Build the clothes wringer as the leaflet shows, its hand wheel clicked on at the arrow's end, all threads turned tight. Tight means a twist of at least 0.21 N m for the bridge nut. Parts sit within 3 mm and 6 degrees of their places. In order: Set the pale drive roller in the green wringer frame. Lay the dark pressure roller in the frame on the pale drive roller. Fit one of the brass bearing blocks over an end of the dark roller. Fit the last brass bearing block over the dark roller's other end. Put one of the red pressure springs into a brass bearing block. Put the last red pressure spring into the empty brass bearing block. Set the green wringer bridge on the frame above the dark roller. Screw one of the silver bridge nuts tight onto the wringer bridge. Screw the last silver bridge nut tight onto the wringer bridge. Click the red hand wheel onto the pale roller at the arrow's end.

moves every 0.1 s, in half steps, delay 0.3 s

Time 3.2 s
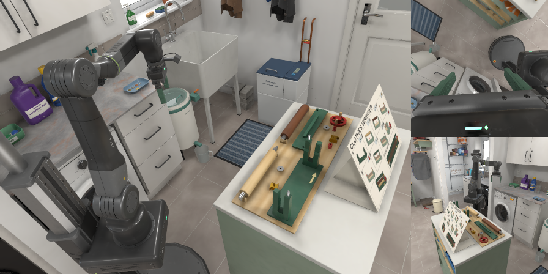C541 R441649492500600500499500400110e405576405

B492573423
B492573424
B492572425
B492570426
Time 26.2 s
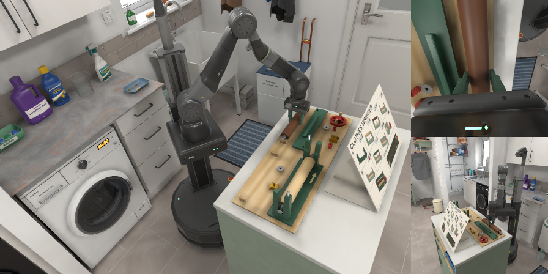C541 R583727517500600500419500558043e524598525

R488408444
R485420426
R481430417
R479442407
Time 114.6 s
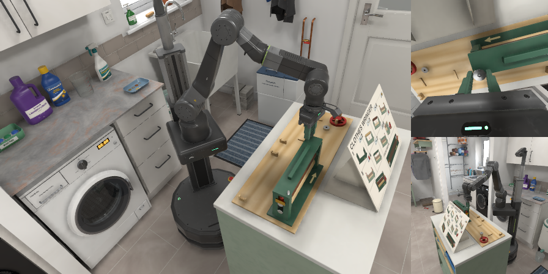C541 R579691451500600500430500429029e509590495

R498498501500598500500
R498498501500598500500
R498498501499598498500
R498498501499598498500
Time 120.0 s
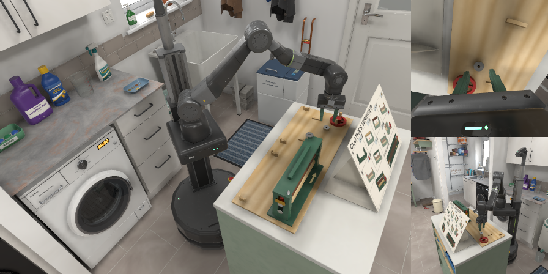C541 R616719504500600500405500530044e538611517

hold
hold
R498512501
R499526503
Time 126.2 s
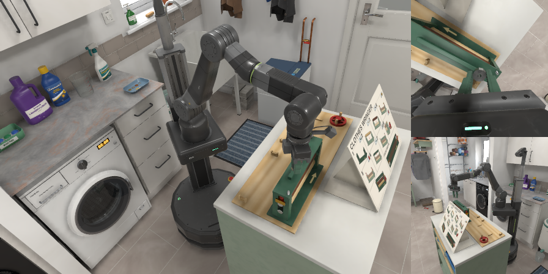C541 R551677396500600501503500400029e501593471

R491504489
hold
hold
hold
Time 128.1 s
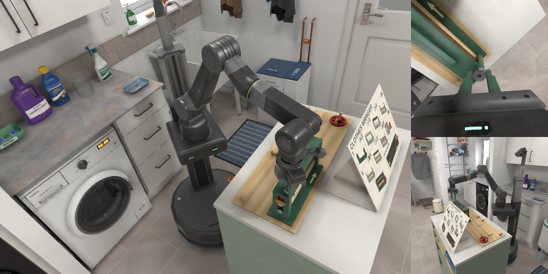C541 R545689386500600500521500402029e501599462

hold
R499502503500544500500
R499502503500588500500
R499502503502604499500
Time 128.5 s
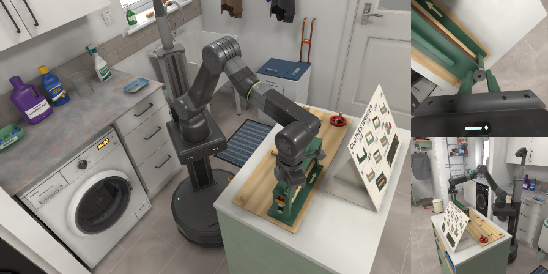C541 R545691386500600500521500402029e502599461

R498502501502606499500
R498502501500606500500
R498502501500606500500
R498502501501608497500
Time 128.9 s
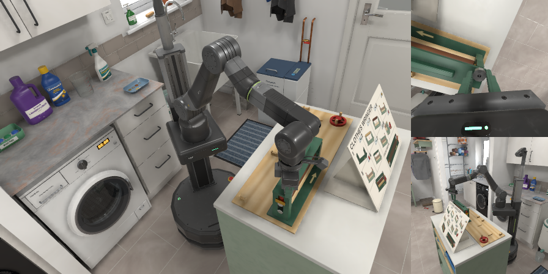C541 R545691386500600500469500405029e502599461

R498502501501608497500
R498502501502606499500
R498502501502606499500
R496502502502606499500
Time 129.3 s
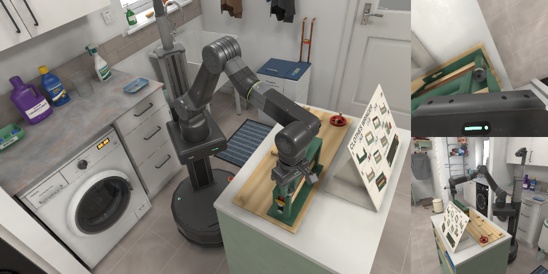C541 R545691386501600500410500456029e502599461

R496500500500606500500
R496500500500606500500
R496500500500608500500
R496500500500608500500
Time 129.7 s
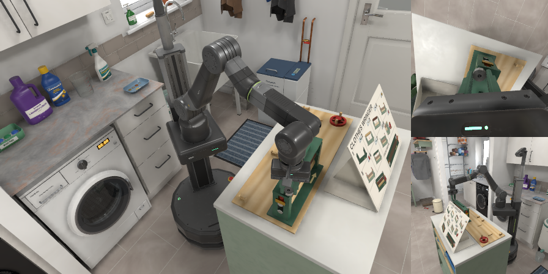C541 R545691386501600500406500535029e502600461

R496500502500606500500
R496500502502606499500
R494500502502606499500
R494500502502606499500
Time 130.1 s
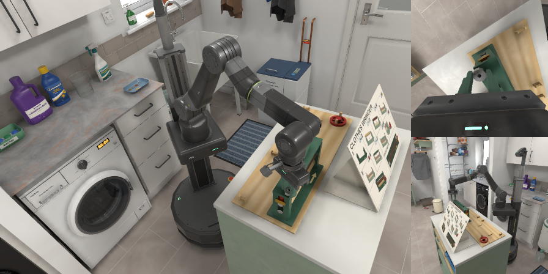C541 R545691386500600500460500592029e502600461

R494500502502598499510
R494500502502560499509
R494500502500522500500
R496500502500504500500
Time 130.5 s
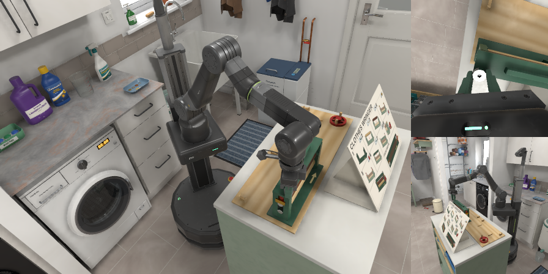C541 R545691386501600500539500592029e502599461

R499498503500492500500
R498498501500454500500
R498498501500414500500
R498498501500398500500
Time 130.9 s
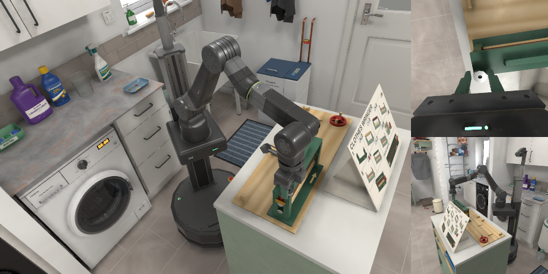C541 R545691386501600500563500578038e501599461

R499498503500396500500
R499498503500396500500
R498498501500394500500
R498498501498394501500
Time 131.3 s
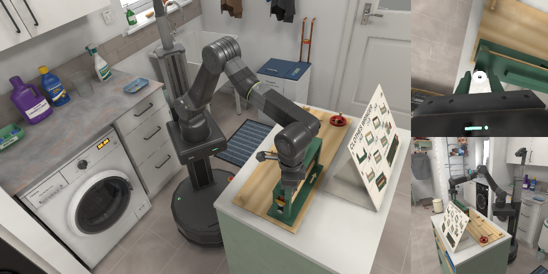C541 R545691386501600500513500599038e501599461

R496498502497394499500
R497498503499394498500
R498498501500396500500
R498500501500396500500
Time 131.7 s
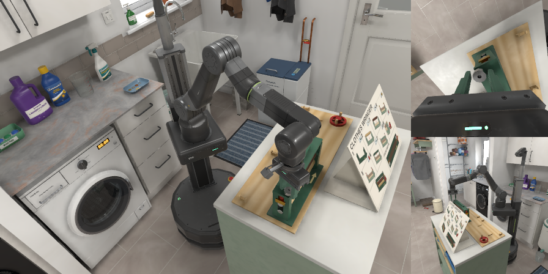C541 R545691386500600500438500578038e502600461

R498500501500394500500
R498498501498394501500
R499498503498396501500
R497498503500396500500
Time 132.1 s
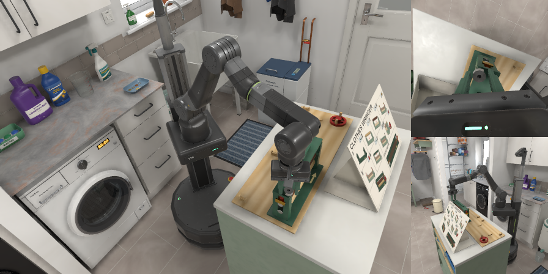C541 R545691386501600500402501519038e501599461

R496498502500394500500
R498498501500394500500
R498498501497396499500
R498498501497396499500
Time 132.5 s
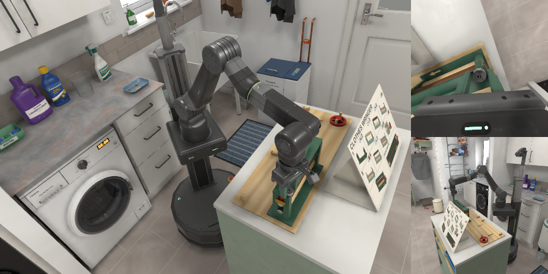C541 R545691386501600500425501434038e502599461

R496498502500394500500
R499498503500394500500
R499498503498394501500
R499498503498394501500
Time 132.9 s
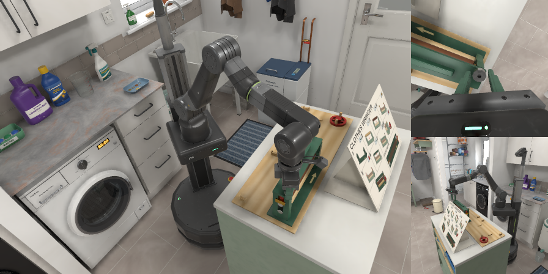C541 R545691386501600500495500400038e501599461

R498498501500396500500
R498500501499396498500
R496500502499394498500
R496498502498394501500
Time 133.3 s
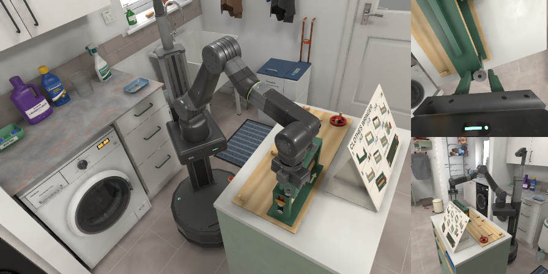C541 R545691386500600500569500428038e502599461

R498498501498402501500
R499498503500440500500
hold
R498498501
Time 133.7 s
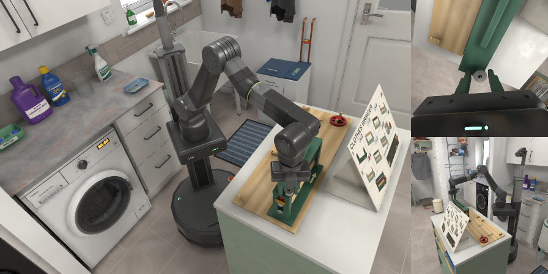C541 R545691386501600500600499490038e502599461

R498498501499500498462
hold
R496498502500500500500
hold
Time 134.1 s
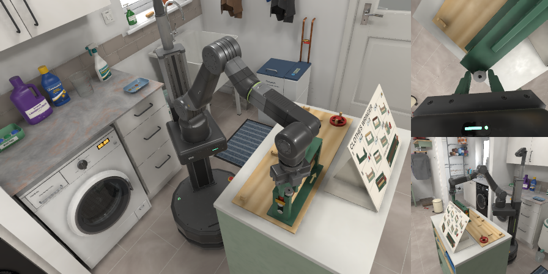C541 R545691386500600500596500526038e502600461

hold
hold
hold
hold
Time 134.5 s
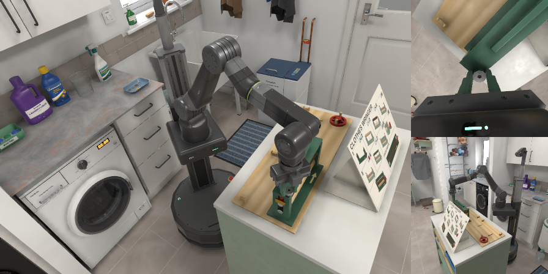C541 R545691386501600500596499527029e502599461

R496498502500546500500
R496498502500590500500
R496498502500604500500
R496498502502606499500
R496498502502608499500
R496498502502608499500
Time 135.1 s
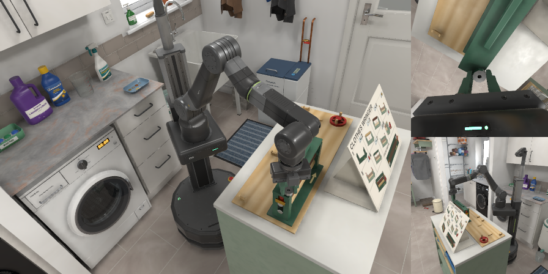C541 R545691386501600500600499494029e501599462

R496498502502606499500
R496498502503606501500
R496498502503608501500
R496498502502608499500
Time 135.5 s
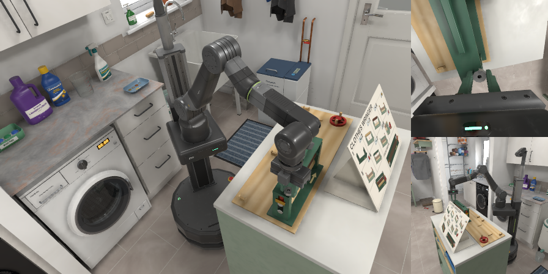C541 R545691386501600500564499424029e501599462

R496498502502606499500
R494498502503604501500
R494498502503606501500
R494498502502606499500
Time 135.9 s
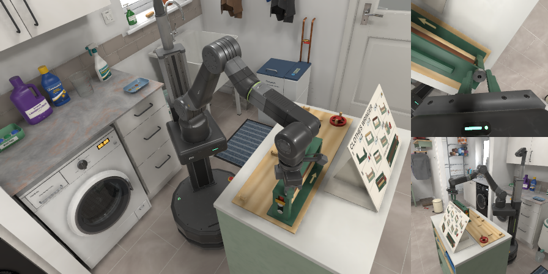C541 R545691386501600500489500401029e501599461

R496498502502606499500
R496498502502606499500
R497498503502606499500
R497498503502606499500
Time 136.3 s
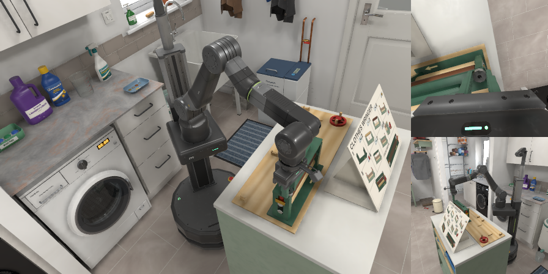C541 R545691386501600499420500439029e502599462

R497496503501606497500
R497496503501604497500
R497496503501604497500
R497496503501606497500
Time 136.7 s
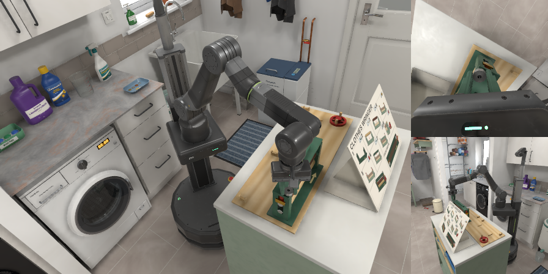C541 R545691386500600500401500516029e502600461

R496496502502606499500
R496496502502606499500
R496496502500606500500
R496496502500606500500
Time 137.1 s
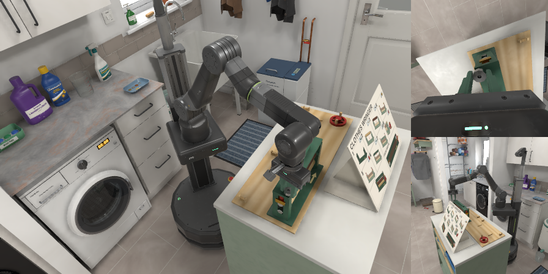C541 R545691386500600500443500582029e502599461

R498496501500606500500
R498496501502598499510
R498496501502560499509
R498496501500520500500
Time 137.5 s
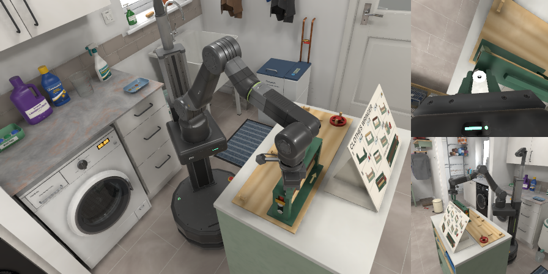C541 R545691386500600500511500599029e502599461

hold
R497498503500492500500
R497500503500454500500
R498498501500414500500
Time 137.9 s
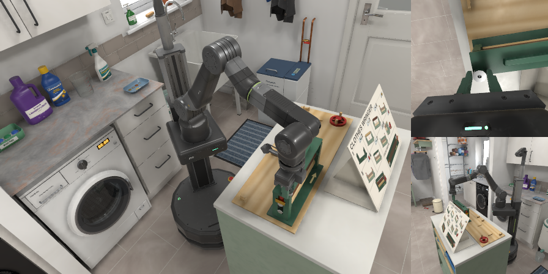C541 R545691386501600500563500578039e502600461

R498498501500398500500
R498500501500394500500
R499500503499394498500
R499498503499394498500
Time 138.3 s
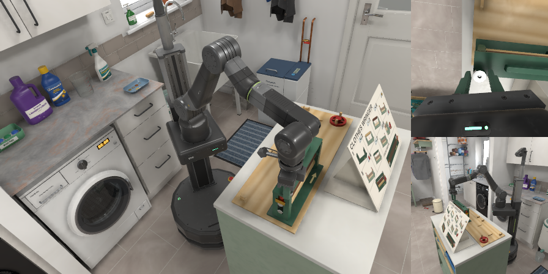C541 R545691386500600500533500594038e502600461

R496496502498394501500
R496498502498394501500
R498498501500394500500
R498498501500394500500
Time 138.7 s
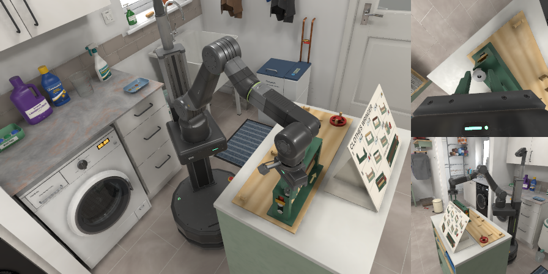C541 R545691386501600500455500589038e502599461

R498498501500394500500
R499498503500394500500
R499500503499394498500
R496500502497394499500
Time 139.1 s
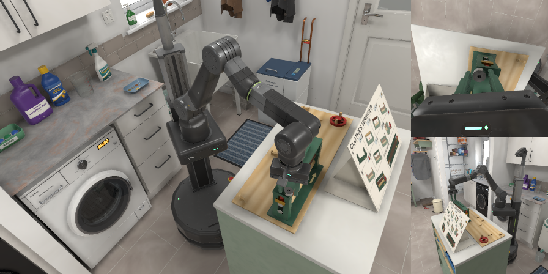C541 R545691386501600500404501528038e502600461

R496498502498394501500
R498496501498394501500
R498498501500394500500
R498498501500394500500
